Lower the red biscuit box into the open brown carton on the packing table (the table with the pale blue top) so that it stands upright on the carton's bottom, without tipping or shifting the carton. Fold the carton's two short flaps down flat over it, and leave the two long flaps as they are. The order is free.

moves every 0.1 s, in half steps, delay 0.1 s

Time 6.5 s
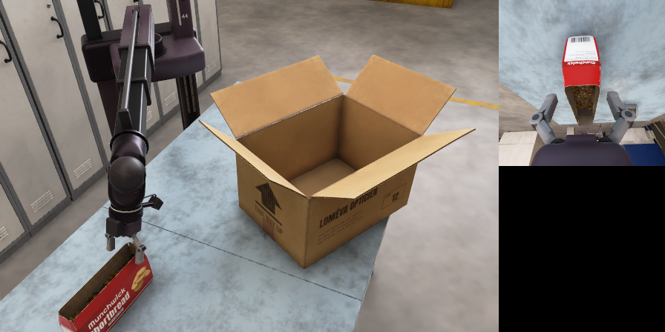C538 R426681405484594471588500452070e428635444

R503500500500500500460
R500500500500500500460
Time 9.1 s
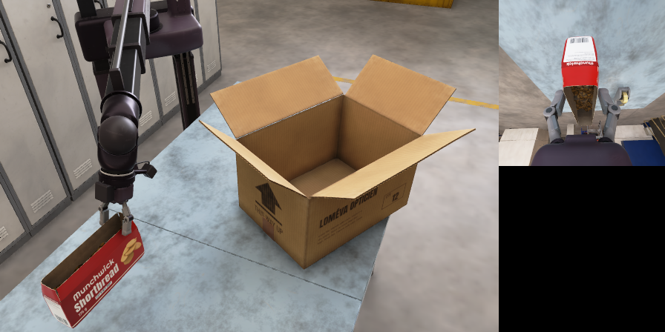C538 R426656405483594470588500452048e429610444

R500442500e501456502
R501442502e501456502
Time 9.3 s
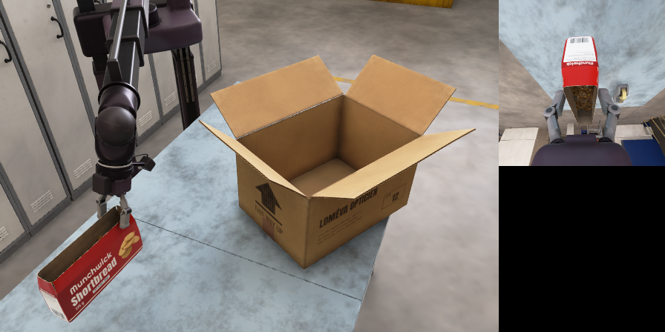C538 R426651405483594470588500452048e429605444

R501442502e501456502
R500440500e501456502
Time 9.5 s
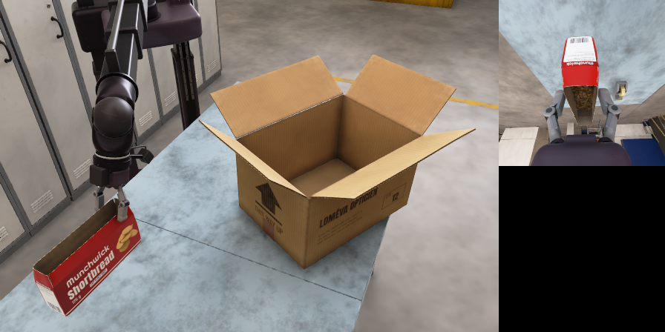C538 R426646405483594469588500452048e429600444

R500440500e500456500
R500442500e500456500
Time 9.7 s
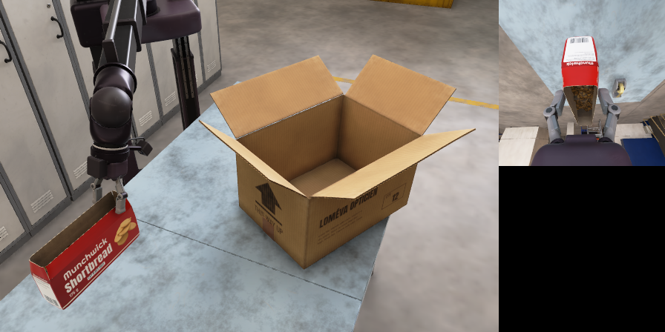C538 R426641405483594469588500452048e429595445

R500442500e500456500
R500442500e500456500
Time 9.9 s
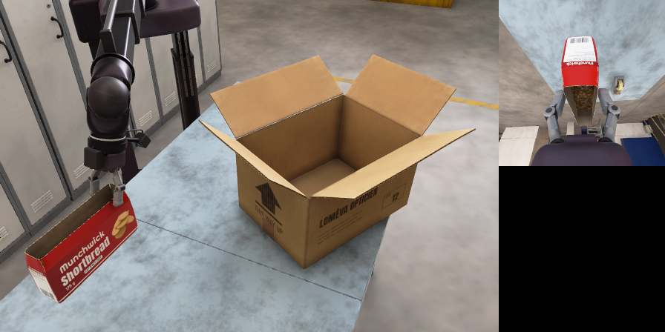C538 R426636405483594469588500452048e429590445

R500444500e500456500
R500442500e501456502
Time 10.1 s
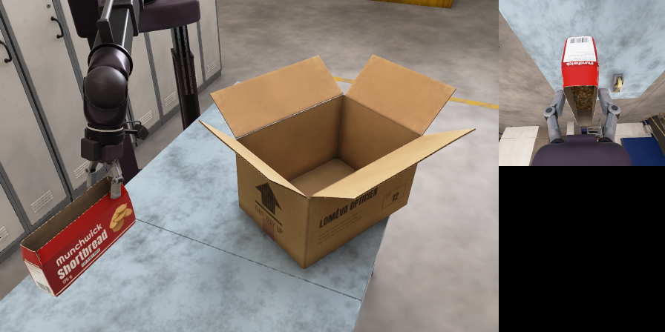C538 R426631405483594469588500452048e429585444

R498442501e500456503
R498442501e500456503
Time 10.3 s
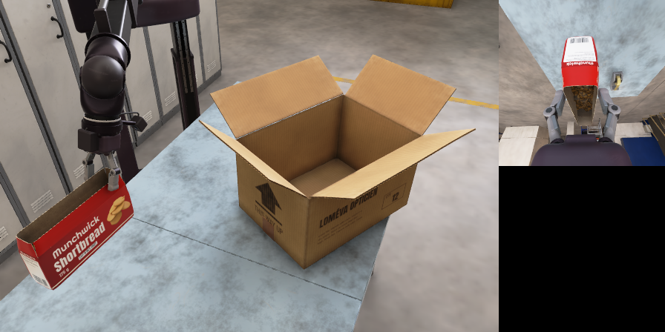C538 R426626405483594470588500452048e429580444

R500442500e501456502
R501442502e501456502
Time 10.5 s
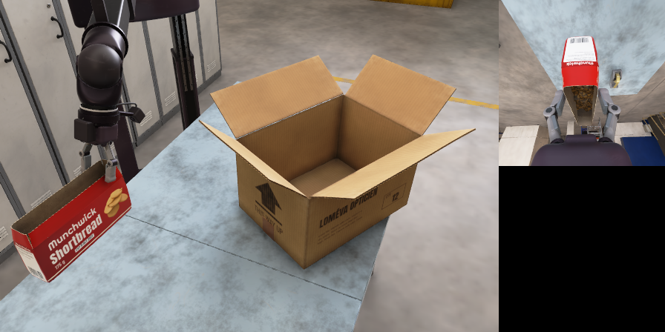C538 R426621405483594469588500452048e429575445

R501442502e501456502
R500444500e500456500
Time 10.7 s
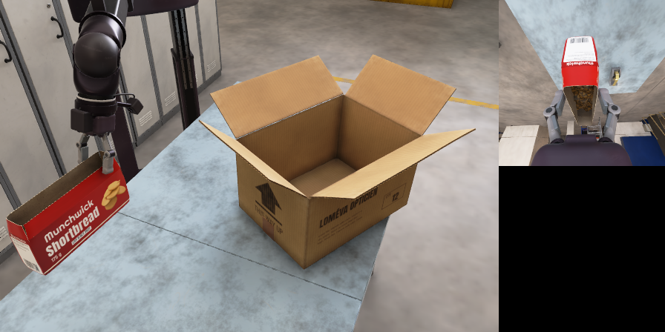C538 R426616405483594469588500452048e429570445

R500448500e499456498
R500456500e498456497
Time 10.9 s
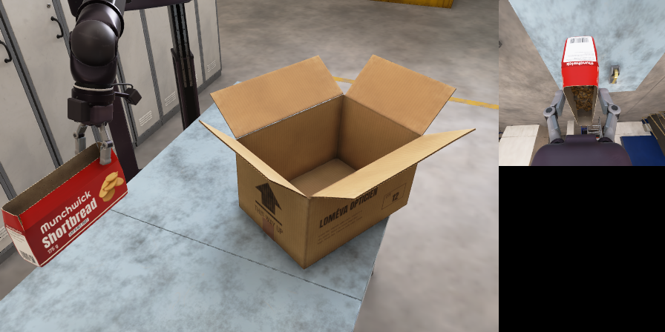C538 R426611405483594470588500452048e429565444

R500466500e499466498
R500480500e499480498
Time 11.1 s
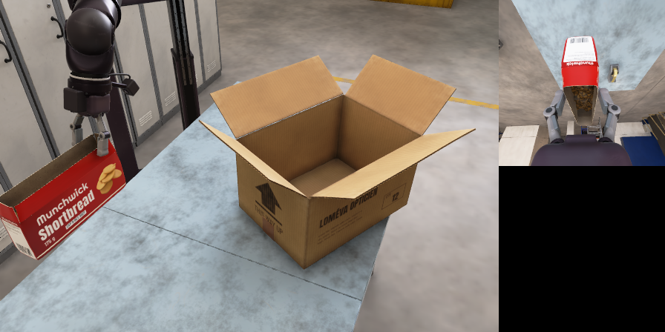C538 R426606405484594470588500452048e429560444

R500492500e500494500
hold
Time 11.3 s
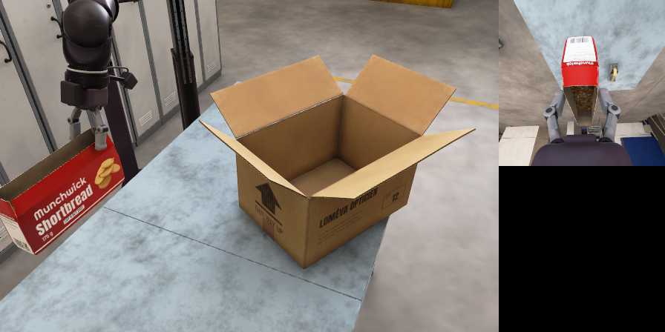C538 R426604405484594471588500452048e429558444

hold
R504498522500510500500
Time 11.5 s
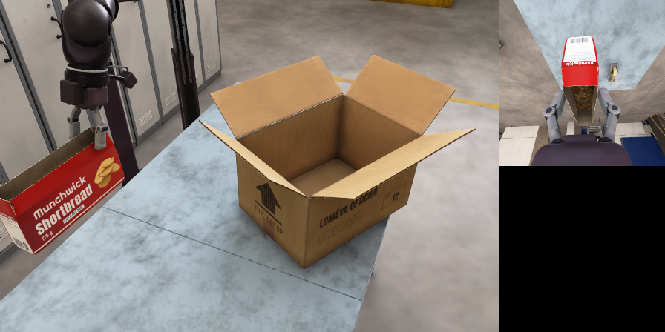C538 R426604405484594471588500452048e429558444

R508498546499520498500
R511498563497526500500
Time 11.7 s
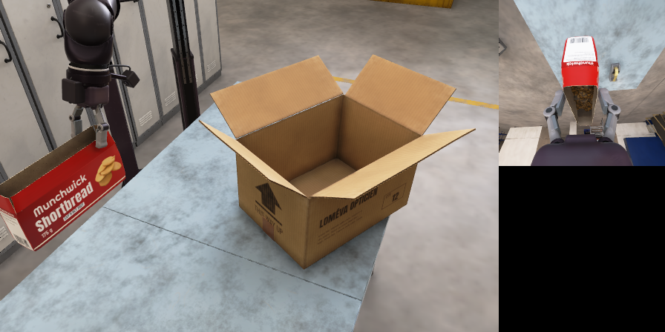C538 R426604408483594472585500448048e429558445

R511498571498530501500
R514500574500532500500
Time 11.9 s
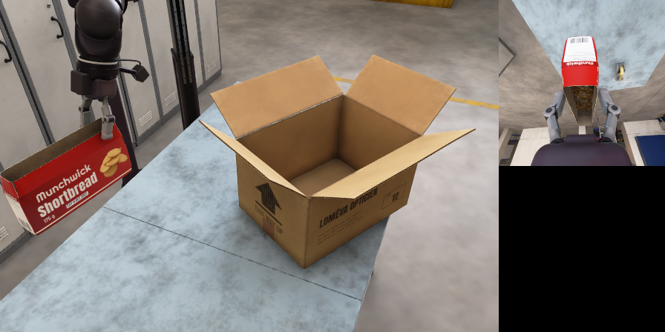C538 R428604415480594473580500439048e431558451

R517500579500534500500
R519498582500536500500
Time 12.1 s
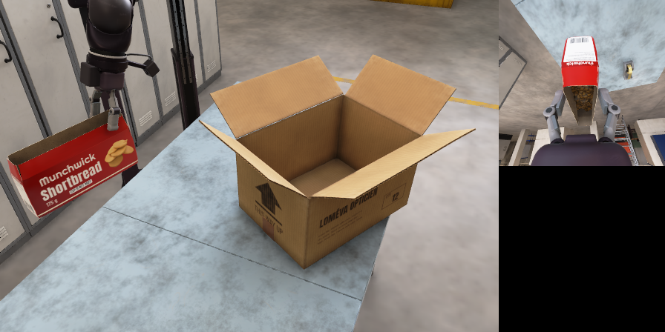C538 R429604423477594476571500430048e434558457

R519498582500538500500
R522498582500538500500
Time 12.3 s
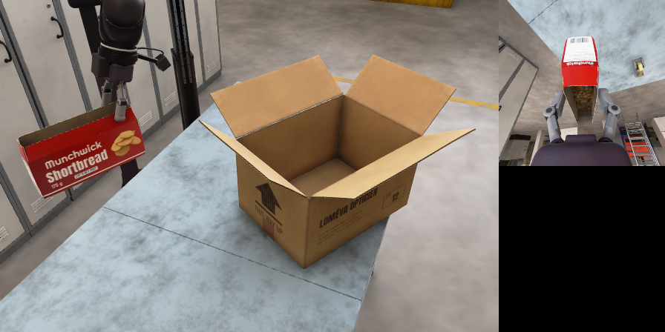C538 R431603432474594479561500421048e436558464

R525500583500538500500
R528500583500536500500
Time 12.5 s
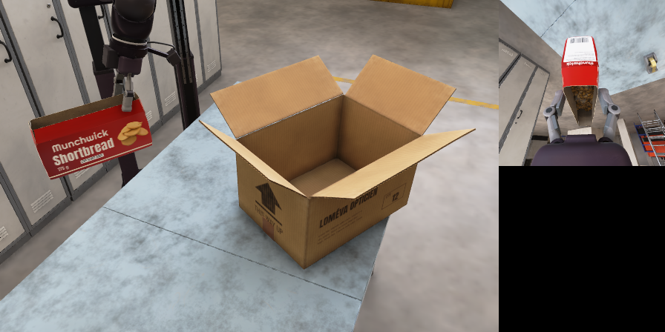C538 R434604441471594483549500413048e440557471

R533500584500536500500
R537500582500536500500
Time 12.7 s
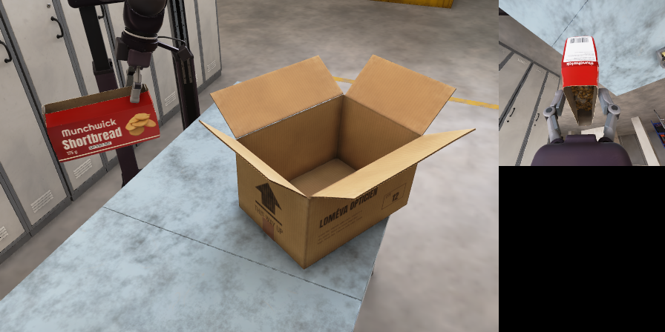C538 R437604450469594488536500407048e443557478

R546500581500538500500
R559500578500538500500
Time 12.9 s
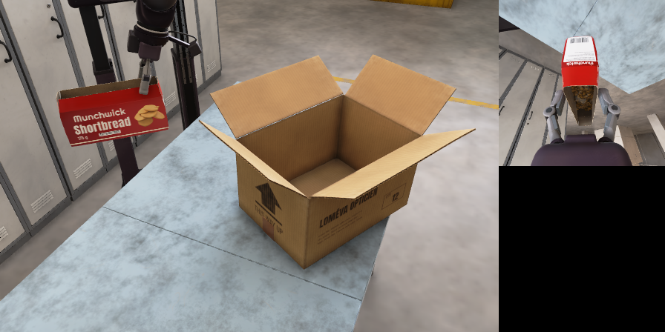C538 R441604459468594492523499403048e447557485

R570500573501534502500
R585500557501528502500
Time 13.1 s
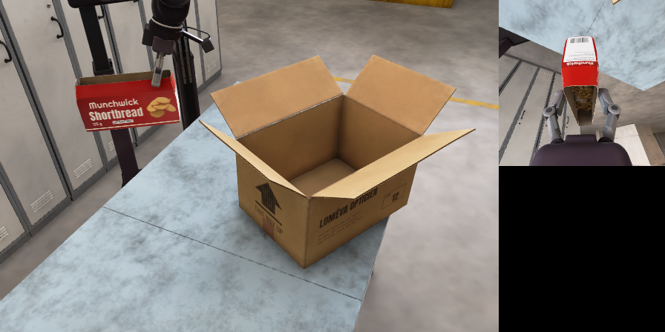C538 R448604467467594497509499400048e452557491

R597500536500520500500
R607500515500512500500
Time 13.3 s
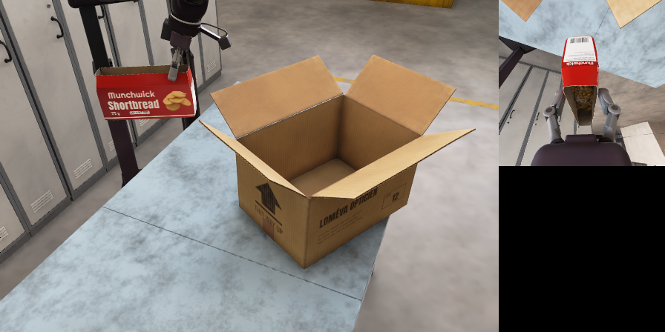C538 R457604473466594500499500400048e460558495

R609500501500506500500
R611498494
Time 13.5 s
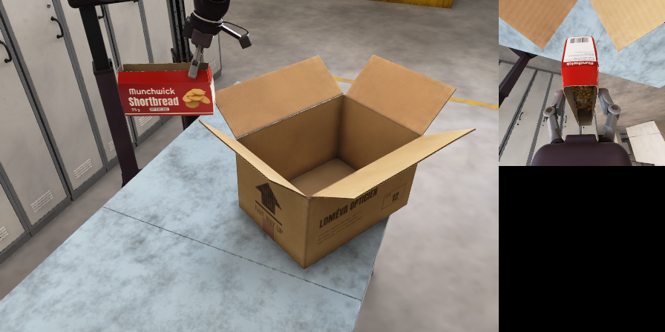C538 R468604474466594501495500400048e470558496

R610498492
R610500492500500500500
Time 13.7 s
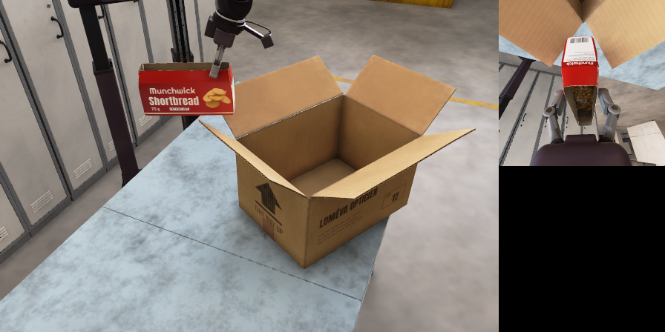C538 R481603473466594501495499400048e480558494

R607500492
R607500492
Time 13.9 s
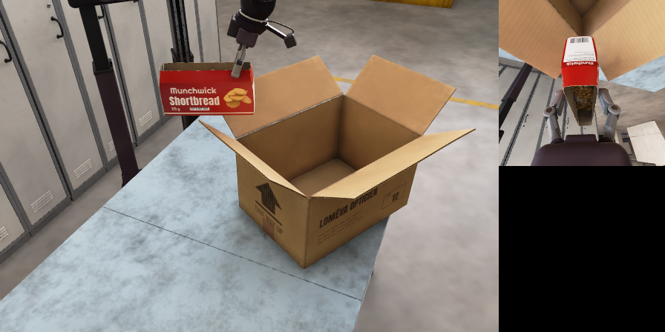C538 R492604473466594501495499400048e491557493

R610500492
R611502494500500497500
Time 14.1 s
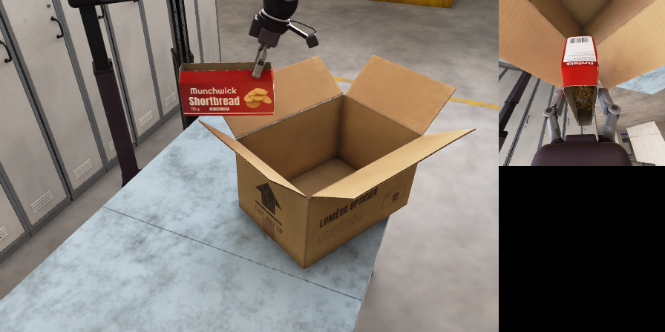C538 R504604472467594501495499400048e502557491

R610504495499498491500
R605506499500490483500
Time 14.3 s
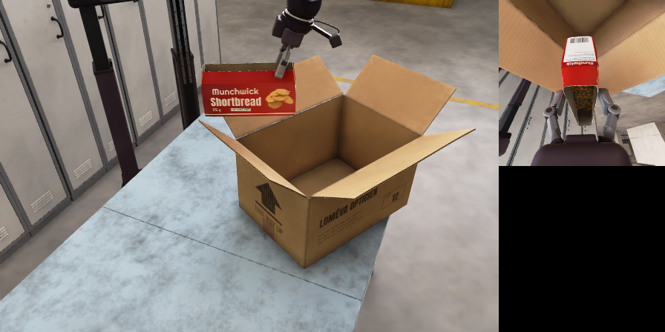C538 R516604471468595501495499400048e513558490

R598508503501482477500
R585508505501474477500
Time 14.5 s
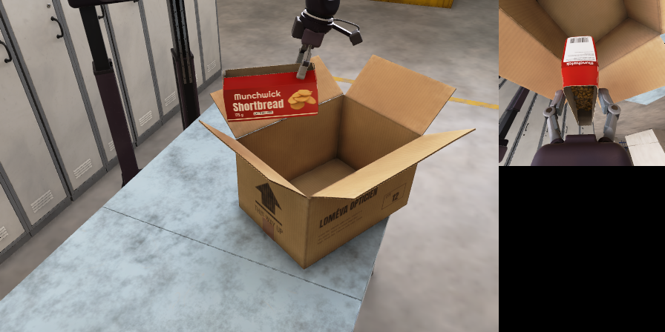C538 R527605471475597500500500400048e521558490

R572506508500470480500
R559504510501466484500
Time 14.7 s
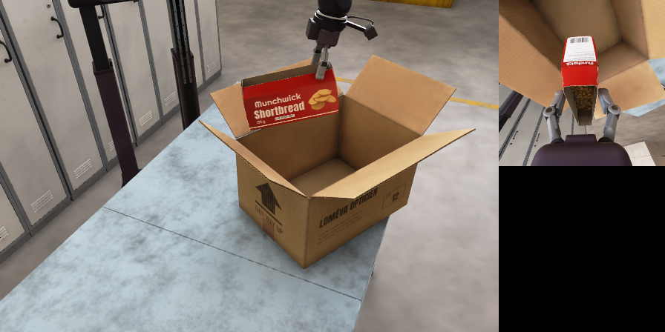C538 R536606472483599498510500400048e526557491

R550500511502464489500
R543500511503464490500
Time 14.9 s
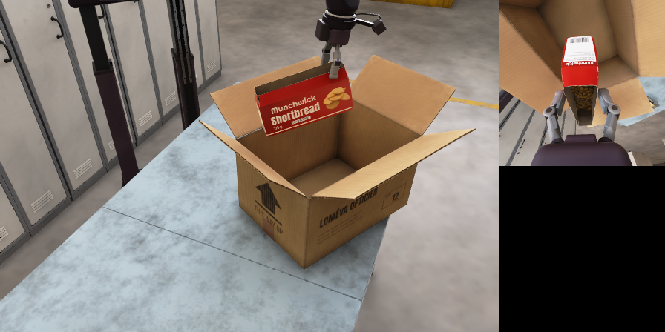C538 R542606473489599497522499403048e529557492

R537500510503466493500
R531500509502466496500
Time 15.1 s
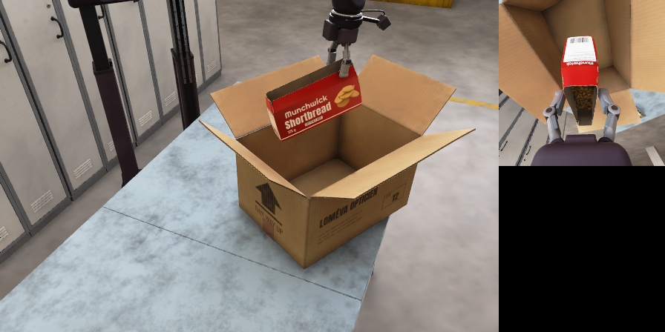C538 R547606474493600497535499406048e532557494

R526500509502468499500
R523500508500472500500
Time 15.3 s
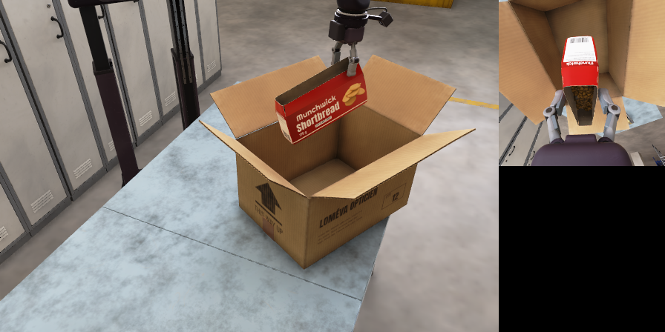C538 R550606475495600497547499412048e534557494

R517500507500478500500
R511500505500488500500
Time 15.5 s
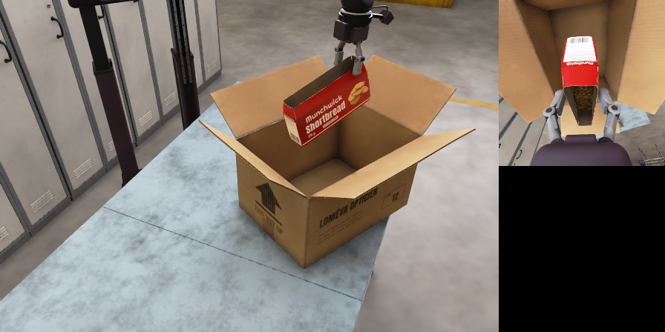C538 R552606476495600496555499417048e536557495

hold
hold
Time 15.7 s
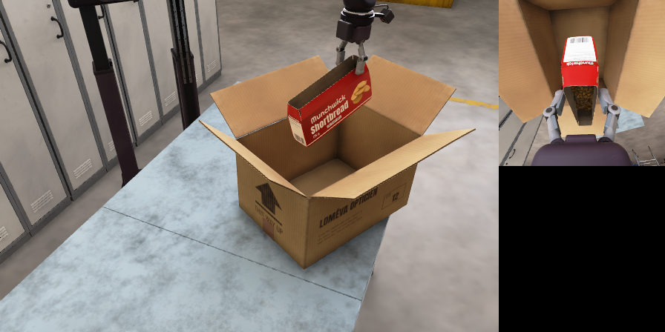C538 R553606476495600496558500418048e537557496

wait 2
R498508501e500510500
R500518500e500520500
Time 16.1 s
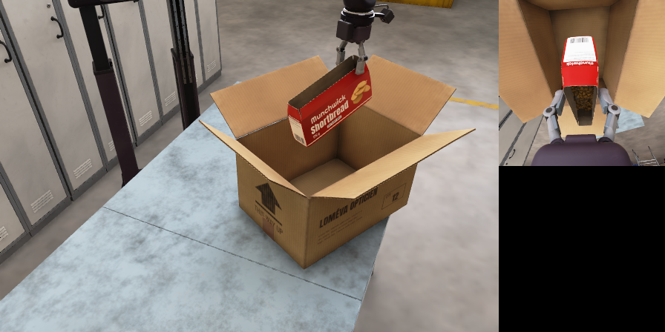C538 R553606476495600496558500418048e537557496

R500528500e502530499
R500536500e502536499
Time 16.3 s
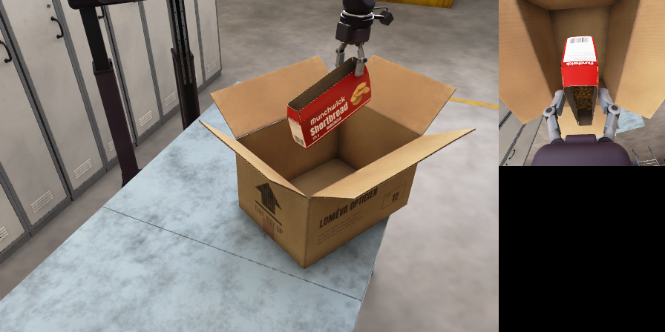C538 R553608476495600496558500418048e537559496

R500546500e500542500
R500552500e499544498
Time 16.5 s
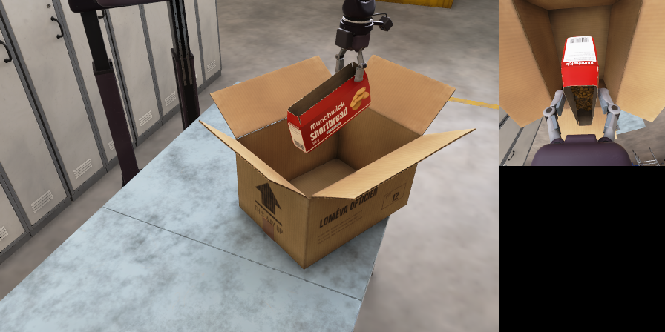C538 R553612476495600496558500418048e537563496

R500558500e499546498
R500558500e500544500
